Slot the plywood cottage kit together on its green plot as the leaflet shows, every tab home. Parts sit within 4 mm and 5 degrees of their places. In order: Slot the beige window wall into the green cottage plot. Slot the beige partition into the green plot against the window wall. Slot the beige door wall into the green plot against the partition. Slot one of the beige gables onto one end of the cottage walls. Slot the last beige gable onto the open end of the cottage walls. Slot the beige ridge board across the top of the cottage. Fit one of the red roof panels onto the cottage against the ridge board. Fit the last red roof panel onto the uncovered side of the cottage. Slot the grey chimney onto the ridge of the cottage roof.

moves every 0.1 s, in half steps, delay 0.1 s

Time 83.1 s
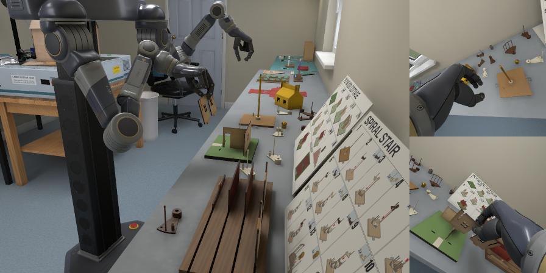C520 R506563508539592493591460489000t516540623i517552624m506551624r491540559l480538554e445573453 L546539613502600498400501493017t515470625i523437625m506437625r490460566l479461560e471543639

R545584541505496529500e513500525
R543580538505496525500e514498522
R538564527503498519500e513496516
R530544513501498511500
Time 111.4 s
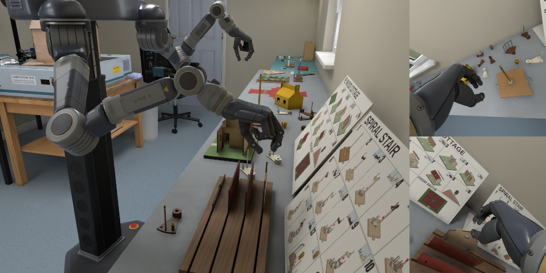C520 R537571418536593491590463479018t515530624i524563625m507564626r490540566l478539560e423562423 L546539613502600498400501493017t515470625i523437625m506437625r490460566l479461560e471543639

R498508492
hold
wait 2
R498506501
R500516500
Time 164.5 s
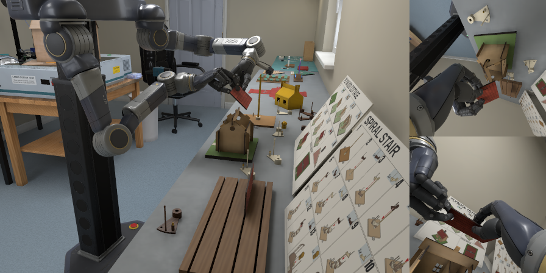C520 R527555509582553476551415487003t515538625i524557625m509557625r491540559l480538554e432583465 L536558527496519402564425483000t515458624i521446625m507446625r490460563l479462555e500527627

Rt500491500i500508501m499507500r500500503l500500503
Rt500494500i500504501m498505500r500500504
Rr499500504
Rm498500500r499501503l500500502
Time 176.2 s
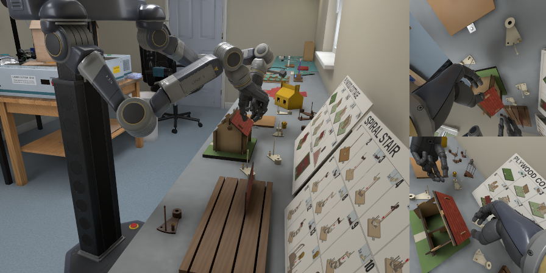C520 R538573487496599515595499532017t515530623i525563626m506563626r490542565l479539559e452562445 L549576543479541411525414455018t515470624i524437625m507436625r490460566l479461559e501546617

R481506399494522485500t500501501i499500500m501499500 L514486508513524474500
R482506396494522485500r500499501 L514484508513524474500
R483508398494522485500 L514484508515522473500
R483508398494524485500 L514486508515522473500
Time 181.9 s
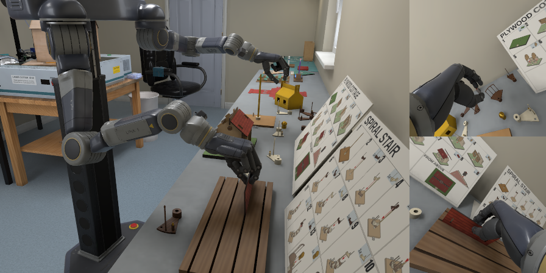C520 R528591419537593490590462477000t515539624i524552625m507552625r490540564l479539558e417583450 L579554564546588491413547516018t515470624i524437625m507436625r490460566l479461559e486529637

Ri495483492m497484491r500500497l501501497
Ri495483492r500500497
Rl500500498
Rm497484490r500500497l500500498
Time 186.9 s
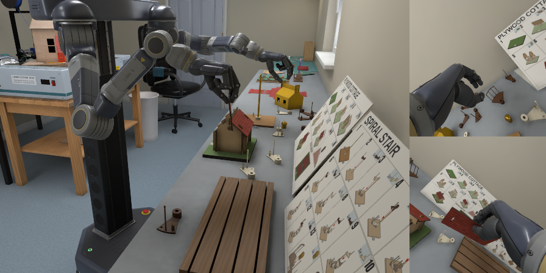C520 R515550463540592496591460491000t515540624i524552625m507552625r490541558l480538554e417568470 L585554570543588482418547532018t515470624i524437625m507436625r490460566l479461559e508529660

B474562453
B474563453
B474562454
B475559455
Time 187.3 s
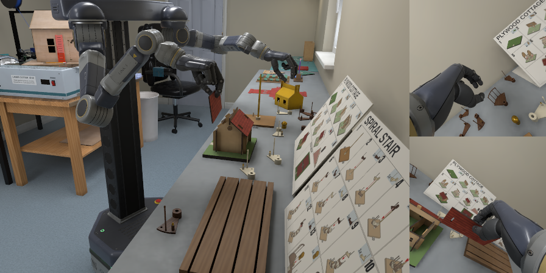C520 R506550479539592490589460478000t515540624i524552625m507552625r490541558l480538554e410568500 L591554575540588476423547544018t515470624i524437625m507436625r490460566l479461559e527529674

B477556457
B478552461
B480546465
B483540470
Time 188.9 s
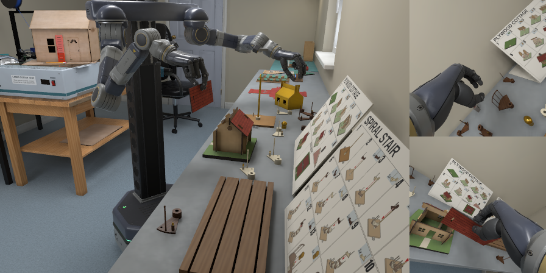C520 R498550500536592483583460461000t515540624i524552625m507552625r490541558l480538554e408568539 L599554578535588469433547558018t515470624i524437625m507436625r490460566l479461559e556529688

R503506510500496500500 L482494496496500502500t500502500i500498500m500498500
R512512523500490500500 L464488492492500507500
R522522536499486498500 L442482486486500512500
R528528542499484498500 L420476480482500517500e501518490
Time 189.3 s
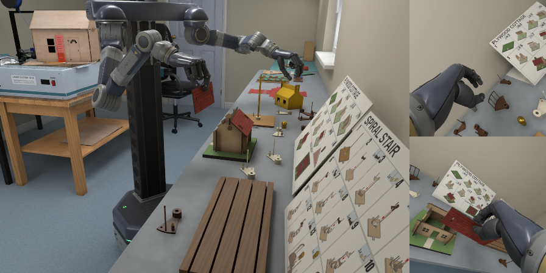C520 R501553504537592485585460467000t515540624i524552625m507552625r490541558l480538554e408570541 L592552576530588464431547555021t515471624i524435625m507435625r490460566l479461559e555531688

R526522538500484500500 L406472474480500518500e505520484
R517516527500488500500 L401470472478500519500e505528477
R507508512 L401472472478502521500e506532469
L401474472478502521500e508532461
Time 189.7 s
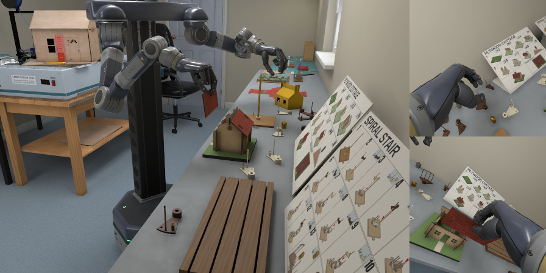C520 R506557510538592488588460474000t515540624i524552625m507552625r490541558l480538554e409572543 L570546570517584449424544548021t515471624i524435625m507434625r490460566l479461559e556537683

R496498502 L401474472477500520500e512530450
L401472472478500519500e514528438
L402472471479502520500e514526431
L402474471478502521500e511526421
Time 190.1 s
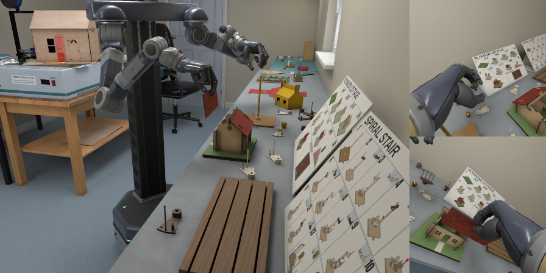C520 R506557510538592488588460474000t515540624i524552625m507552625r490541558l480538554e409572543 L548540563504576436417539541021t515471624i524435625m507434625r490460566l479461559e559544670

L401474474477500520500e509526408
L401476474477500520500e504522400
L409486470478502521500e492526406
L421502468478502521500e479538425
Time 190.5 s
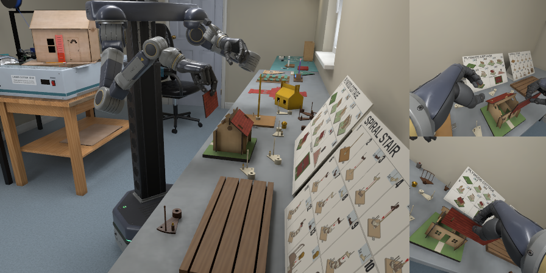C520 R506557510538592488588460474000t515540624i524552625m507552625r490541558l480538554e409572543 L527535556492563423412532535021t515471624i524435625m507434625r490460566l479461559e559549650

L444530464476500522500e466558471
L465556460474500523500e453572519
L480574459472500524500e445574549
L486580458473500522500e442566552
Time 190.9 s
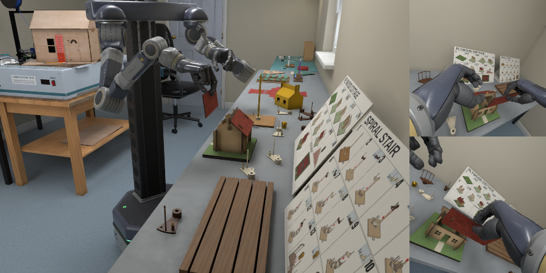C520 R506557510538592488588460474000t515540624i524552625m507552625r490541558l480538554e409572543 L517546547483545412407521529021t515471624i524435625m507434625r490460566l479461559e549564650

L487574455478502519500e448552533
L486560458483502514500e460538510
L491538466490500508500e475522496
L495518478497500504500e486510487
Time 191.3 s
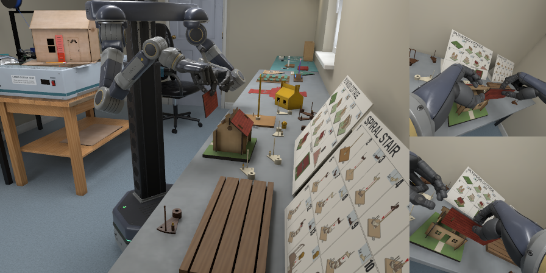C520 R506557510538592488588460474000t515540624i524552625m507552625r490541558l480538554e409572543 L514558537478531408405514528021t515471624i524435625m507434625r490460566l479461559e540573654

L497504490e495504491
Le500502496
hold
hold
hold
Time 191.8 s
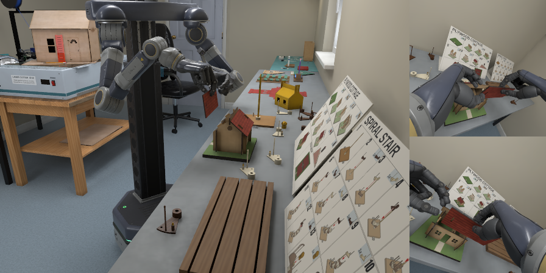C520 R506557510538592488588460474000t515540624i524552625m507552625r490541558l480538554e409572543 L514559536477531408405514528021t515471624i524435625m507434625r490460566l479461559e539573652

hold
L501498502
R501498502
hold
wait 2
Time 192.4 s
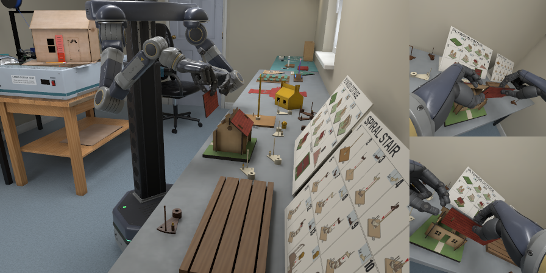C520 R506557510538592488588460474000t515540624i524552625m507552625r490541558l480538554e409572543 L514559536477531408405514528021t515471624i524435625m507434625r490460566l479461559e539573653

L499502494497500499500
L496504484
L495506478
L494506476
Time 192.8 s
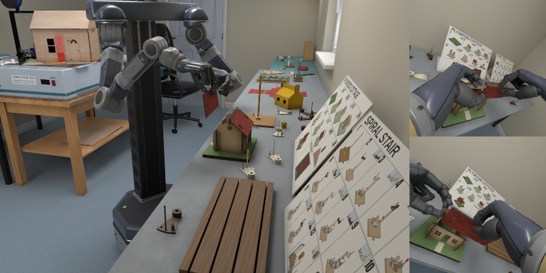C520 R506557510538592488588460474000t515540624i524552625m507552625r490541558l480538554e409572543 L514560533477530407405514528021t515471624i524435625m507434625r490460566l479461559e538574650

L493506479
L494506485
hold
hold
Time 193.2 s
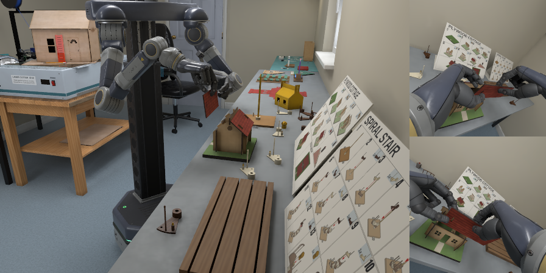C520 R506557510538592488588460474000t515540624i524552625m507552625r490541558l480538554e409572543 L513561529477530407405514528021t515471624i524435625m507434625r490460566l479461559e537575647

L498498501
L498498501
Lt500496500i500503500m500504500e508494498
Li500504500m500505500
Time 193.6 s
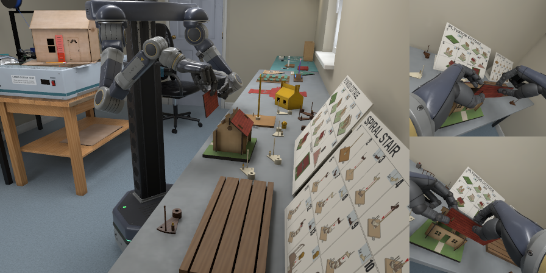C520 R506557510538592488588460474000t515540624i524552625m507552625r490541558l480538554e409572543 L513561529478530407405514528020t515471624i524436625m507435625r490460566l479461559e537574646

Lt500496500i500504500m500505500
Lt500496500i500504500m500505500
Li500504500m500505500
Lt500497500i500505500m500505500
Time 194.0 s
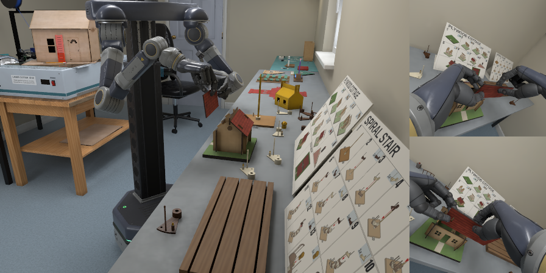C520 R506557510538592488588460474000t515540624i524552625m507552625r490541558l480538554e409572543 L513561529477530407405514528009t515466624i524441625m507442626r490460566l479461559e538574646

Lt500497500i500505500m500506500
Lt500497500i500505500m500506500
Lt500496500i500505500
Lt500498500i499504500m500501499
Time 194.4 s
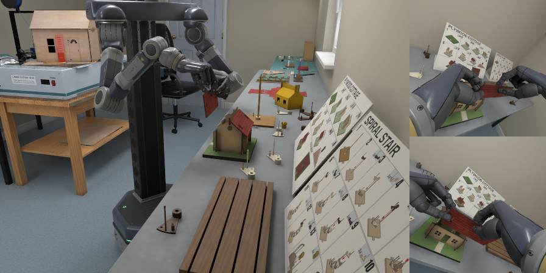C520 R506557510538592488588460474000t515540624i524552625m507552625r490541558l480538554e409572543 L513561529477530407405514528001t515463624i524447626m507447626r490460566l479461559e538574646

Lt501488496i498505498m499506496r500500499l500500499
Lt503476490i497510495m498512493r500500497l500500498
Lt505467483i496514492m498517490l501500497
Lr500500497
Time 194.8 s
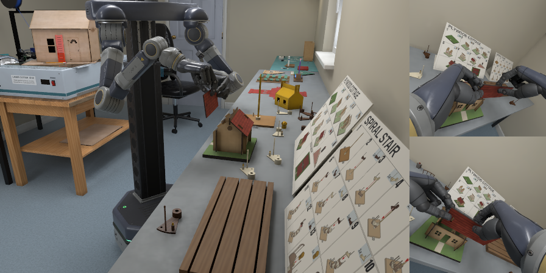C520 R506557510538592488588460474000t515540624i524552625m507552625r490541558l480538554e409572543 L513561529477530407405514528000t515461624i523448625m505448625r490460563l479461557e538574646

Li497515493r500500497l501499497
Lt505469484r500500497
Lm499517491r500500497l500499498
Lr500500497l500500498
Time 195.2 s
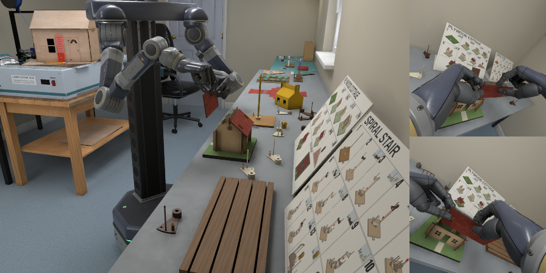C520 R506557510538592488588460474000t515540624i524552625m507552625r490541558l480538554e409572543 L513561529478530407405514528000t515461624i527449624m506448625r490460560l479460554e538574646

hold
Li493513494r500499498l500499498
hold
L497500504
Lt504468483i492513493r499499499l500499499
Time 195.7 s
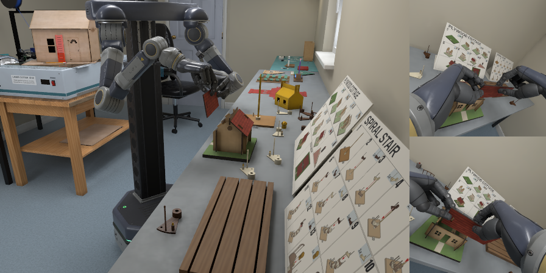C520 R506557510538592488588460474000t515540624i524552625m507552625r490541558l480538554e409572543 L513561529478530407405514528000t515461624i528450625m506449625r491459558l479459552e538574646

hold
L498498501
Li500515493r500499499l501502502
hold
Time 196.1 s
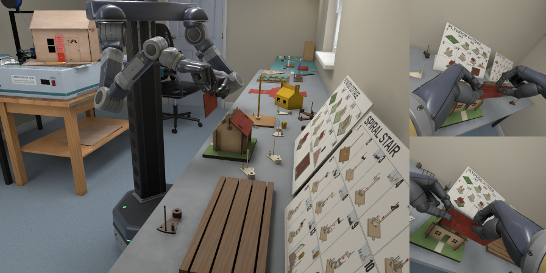C520 R506557510538592488588460474000t515540624i524552625m507552625r490541558l480538554e409572543 L512561529478530407405514528000t514461624i518449624m506449625r490458557l479460552e537574646

Li502516493
Lt504469484m499516490l502502502
Li502516492
Li502517492l501501501
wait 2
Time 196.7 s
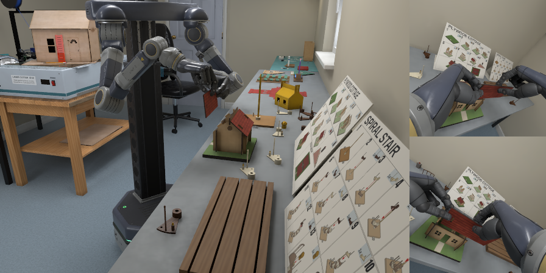C520 R506557510538592488588460474000t515540624i524552625m507552625r490541558l480538554e409572543 L513561529478530407405515528000t515461624i523449625m506449625r490458557l480462554e537574646

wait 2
Rt502517493i498491496m499492495l499500500
Rt501500500i500499500m500499500l500500501
Rt500499500i500502500m500501500l501500500
R499498503t500498500i500503500m500503500l501500500
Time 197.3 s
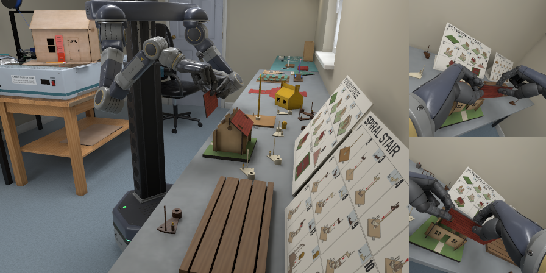C520 R506557510538592488588460474000t515538624i525552626m507553625r490541558l479538554e409572543 L513561529478530407405514528000t515461624i524450625m506449625r490458557l479462554e537574646

Rt500498499i500505500m500504499
Rt500493500i500509500m500509500r500500502l500500501
Rt500491500i499508500r500498503l500501503
Ri499506500r500500506l500500503
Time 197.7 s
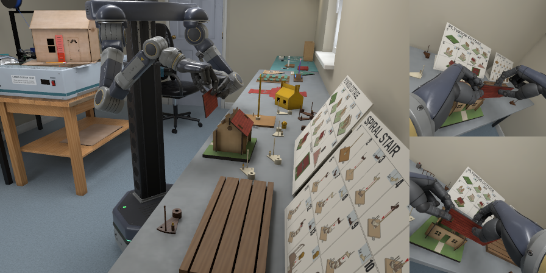C520 R506557510538592488588460474011t515533624i524559626m507559625r490540559l479538554e409572543 L512561529478530407405514528000t515461624i524450625m506449625r490458557l479462554e537574646

Rt500498500
Rt500501500l500500502
Rr500500502
R498498501
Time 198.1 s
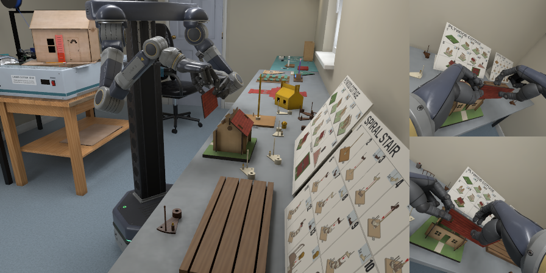C520 R506557510538592488588460474018t515530624i524563626m507563625r491540565l479538558e409572543 L512561529477530407405514528000t515461624i524450625m506449625r490458557l479462554e538574646

Rr500500502l500501501
hold
R499496503l500501501
hold
R496486502
R495470503
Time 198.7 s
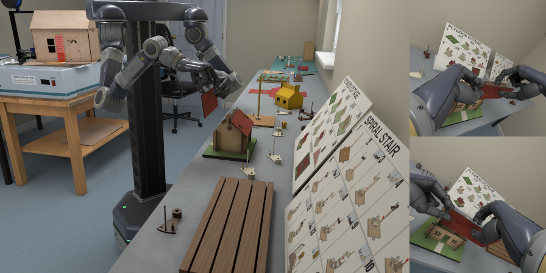C520 R506555510538592488588460474018t515530624i524563626m507563625r491540566l479539559e410571542 L513561529478530407405514528000t515461624i524450625m506449625r490458557l479462554e538574646

R493460504
R493458504
R495466503
hold
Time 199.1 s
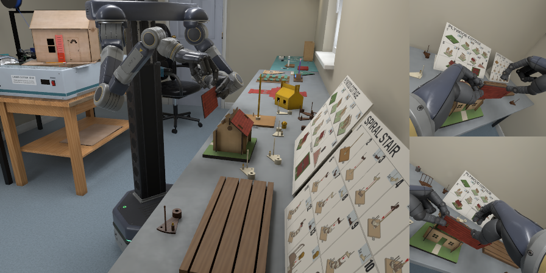C520 R505547511538592488588460474018t515530624i524563626m507563625r491540566l479539559e411567538 L512561529478530407405514528000t515461624i524450625m506449625r490458557l479462554e538574646

hold
hold
Rt500504501i500494500m499495500 L500500504503500505500
L503500505504500511500
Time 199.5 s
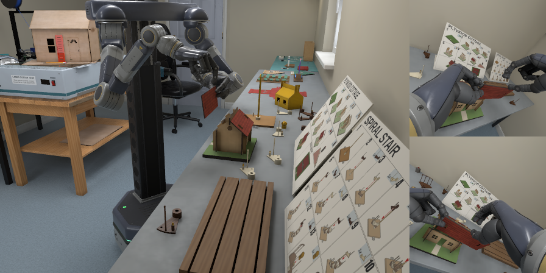C520 R505547511538592488588460474017t515530624i524562626m507562625r491540566l479539559e411567538 L513561529477531408405513528000t515461624i524450625m506449625r490458557l479462554e538574646

Rt500504500i500494500m500494500 L507500505504500520500
Rt500506500i500494500m500494500 L512502505506500528500
R499498503t500506500i500494500m500495500 L513502507509500534500
Rt500505500i500494500m500494500 L512502509510498535500e511492499
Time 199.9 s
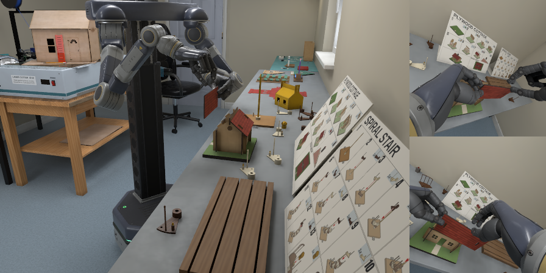C520 R505547511538592488588460474003t515537625i524555626m506555626r491540566l479539559e411567538 L515562530471531409404492528000t515461624i524450625m506449625r490458557l479462554e538574647

Rt500506500 L512504509510498535500e513492500
Rt500505499i499496499m500497499r500500499 L513506507510498535500e510494501
Rt502516494i498492496m499493496r500500498l500500499 L511512508510500535500e507494505
Rt502521491i497490495m499490494r500500497l501500497 L512518509509500534500
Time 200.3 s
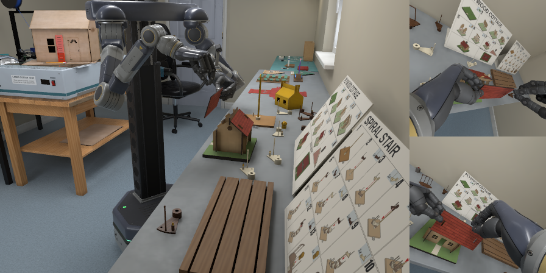C520 R505547511538592488588460474000t515542624i523550625m506551625r491540566l479539559e411567538 L517564531464529411410464525000t515461624i524450625m506449625r490458557l479462554e540573648

Rm499491495r500500497 L514524508509498534500
Rt501509497i499495498m500495498r499500497l501501497 L513530507510498535500
Rt501502500i500498500m500499500r499500497l501501497 L511532508510500535500
R498502501500498500500t500502499i500499500r500500497l500500498 L511530508510500535500e505496513
